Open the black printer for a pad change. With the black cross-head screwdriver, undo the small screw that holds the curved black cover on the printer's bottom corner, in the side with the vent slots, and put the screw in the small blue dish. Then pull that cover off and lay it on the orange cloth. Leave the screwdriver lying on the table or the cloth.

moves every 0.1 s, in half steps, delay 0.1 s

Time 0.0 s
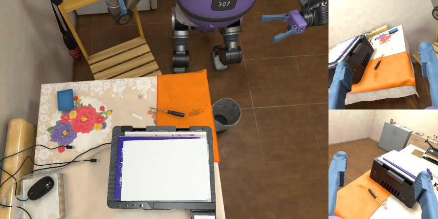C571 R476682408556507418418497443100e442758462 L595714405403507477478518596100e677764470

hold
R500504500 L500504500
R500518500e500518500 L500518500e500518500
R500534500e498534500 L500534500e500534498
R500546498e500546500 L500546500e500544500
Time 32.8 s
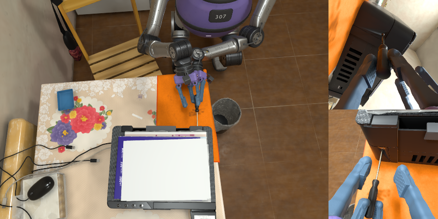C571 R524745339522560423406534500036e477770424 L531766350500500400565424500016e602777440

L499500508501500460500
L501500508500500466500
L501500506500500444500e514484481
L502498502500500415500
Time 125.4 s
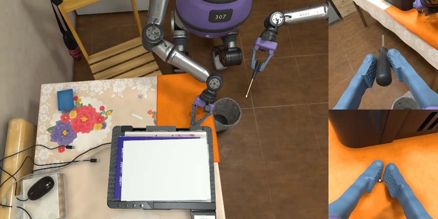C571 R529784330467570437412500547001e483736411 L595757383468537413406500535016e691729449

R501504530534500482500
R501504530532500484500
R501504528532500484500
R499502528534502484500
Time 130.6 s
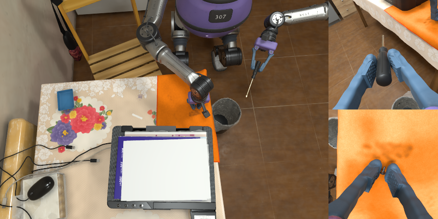C571 R532783351500600500400500492008e480735412 L595757383468537413406500535016e691729449

hold
R477482505
R454466511498502500500
R438462513494504499500
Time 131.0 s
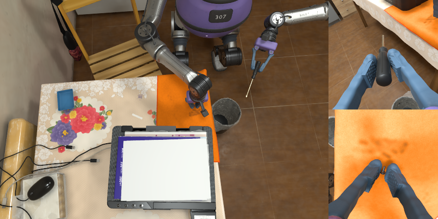C571 R527779352500600499400500493007e475734413 L595757383467537413406500535016e691729449

R428470514492508503500
R412476512485512504500
R400482511481514504500
R392486510481514504500
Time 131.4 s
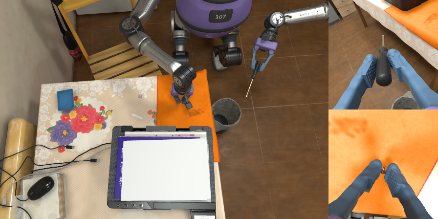C571 R511774355497599490400497500007e462732418 L595757383467537413406500535016e691729449

R390488508481516506500
R390486510479516506500
R390486510477516505500
R392488508479516506500
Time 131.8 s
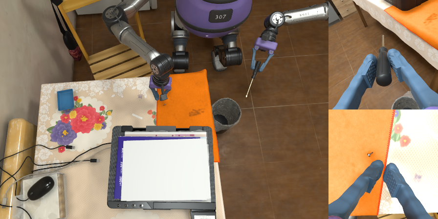C571 R487771357492596475401495512003e444732430 L595757383467537413406500535016e691729449

R433496504488510503500
R478500501
hold
R500500500500500500517 L500500500
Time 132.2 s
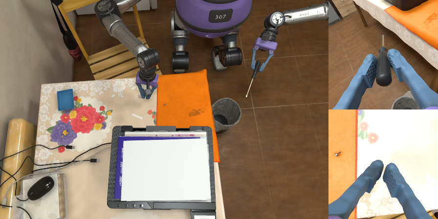C571 R475770358489594468402494519003e435732439 L595757383468538413406500535016e691729449

R508504499504510496500
R523512497509522493500
R531514495511528491500
R531514495511530491500
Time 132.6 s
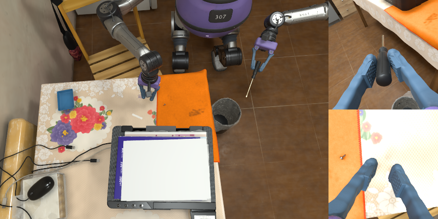C571 R478772357489596473404497529020e437732437 L595757383468538413406500535016e691729449

R531514495511530489500
R531516495513530489500
R531514495513530491500
R531514495511528491500
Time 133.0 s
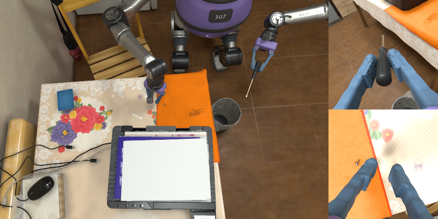C571 R485775356491598485413500550020e444734430 L595757383468538413406500535016e691729449

R531514493511530489500
R531516495513530489500
R529518495511526491500
R525518497509522493500
